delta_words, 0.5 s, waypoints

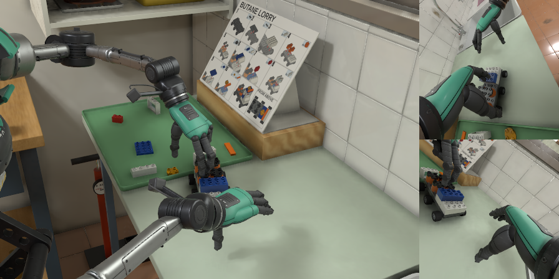R 64 610 726, 21 92 32, 68 -38 63, 96, tips 15 -12 123, 21 106 124, 4 106 125, -13 107 122, -28 104 102. L -41 574 911, -1 100 1, -72 -2 69, 85, tips 15 3 125, 23 -97 126, 7 -97 125, -10 -40 66, -22 -39 59. Base. Camera 674, 1 49 87, 100 -1 0

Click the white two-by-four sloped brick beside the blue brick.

R right 0r500500500 L left 39 down 11 away 29 cw 37 close 1t500500500i500500500m500499500r500500500l500500501 B500500500
